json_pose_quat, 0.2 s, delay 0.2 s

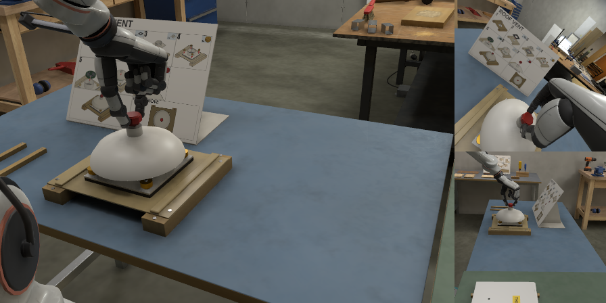R 573 225 165, 0 -1 -100, 100 4 0, 15, tips 22 41 176, 22 90 178, 10 64 89, -15 60 80, -31 59 73. Base. Camera -95 -347 526, 78 42 -47, 46 -89 -4
{"arm": {"position": [0.573, 0.225, 0.165], "rotation": [0.004, 0.694, 0.719, -0.001], "gripper": 0.015, "thumb": [0.022, 0.041, 0.176], "index": [0.022, 0.090, 0.178], "middle": [0.010, 0.064, 0.089], "ring": [-0.015, 0.060, 0.080], "little": [-0.031, 0.059, 0.073]}, "base": [0.000, 0.000, 0.000]}

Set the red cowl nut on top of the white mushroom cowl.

{"arm": {"gripper": 0.020, "thumb": [0.009, 0.038, 0.176], "index": [0.032, 0.093, 0.178], "middle": [0.010, 0.064, 0.095], "ring": [-0.015, 0.059, 0.084], "little": [-0.030, 0.058, 0.077]}}
